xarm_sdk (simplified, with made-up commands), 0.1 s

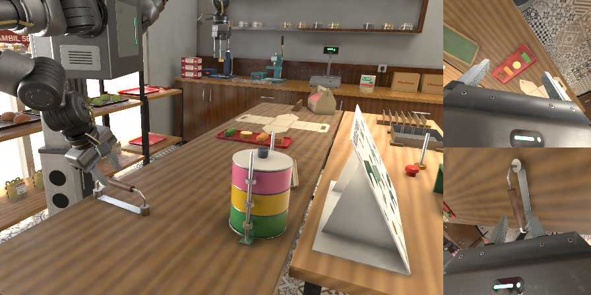R 194 -391 102, 23 45 -86, -39 -77 -50, 42. L 429 260 375, 0 -1 -100, -26 97 -1, 110. Camera 505 -1145 436, -4 95 -31, 100 5 3
right.set_servo_cartesian([193.8, -390.8, 101.6, -149.8, 0.0, -26.7])
right.set_gripper_position(321)
left.set_servo_cartesian([428.8, 259.9, 375.3, -179.7, -0.1, -165.0])
left.set_gripper_position(850)

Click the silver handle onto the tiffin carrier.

right.set_servo_cartesian([200.4, -380.5, 82.2, -149.8, 0.0, -26.7])
left.set_servo_cartesian([429.7, 259.6, 375.1, -179.7, -0.1, -165.0])
